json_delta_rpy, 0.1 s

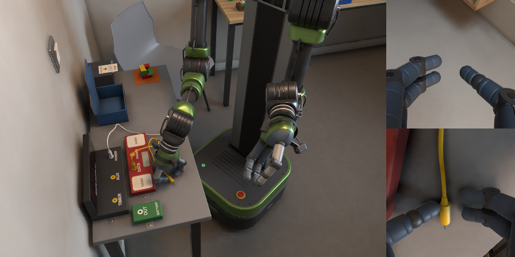R 531 66 1, 0 6 -100, -100 4 0, 23, tips 0 -21 129, 12 19 131, -12 19 131. L 542 407 362, 85 20 -49, 26 65 71, 23, tips 0 20 145, 12 -19 147, -12 -19 147. Base. Camera 929 609 979, -47 -49 -73, -71 70 -2

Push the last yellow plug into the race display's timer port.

{"right": {"position": {"x": 2.9, "y": 0.3, "z": -0.1}, "rotation": {"roll": -0.2, "pitch": -0.2, "yaw": -2.5}}}
